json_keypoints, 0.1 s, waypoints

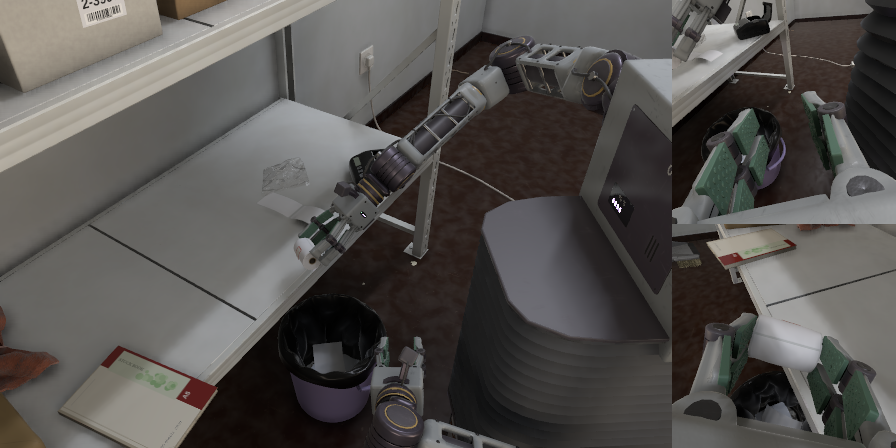R 584 -269 541, 73 40 -56, 33 -92 -22, 64. L 436 -3 513, -20 -90 -38, -98 16 13, 47. Camera 580 620 1357, -3 -76 -65, -100 5 0
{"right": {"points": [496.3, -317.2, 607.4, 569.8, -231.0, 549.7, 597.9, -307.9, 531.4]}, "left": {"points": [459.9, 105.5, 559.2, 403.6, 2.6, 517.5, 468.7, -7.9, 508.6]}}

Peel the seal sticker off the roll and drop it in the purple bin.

{"right": {"points": [439.4, -311.5, 594.7, 496.8, -208.8, 551.3, 540.2, -265.4, 536.2]}, "left": {"points": [459.4, 106.1, 559.1, 404.0, 2.5, 517.9, 469.1, -7.4, 508.8]}}
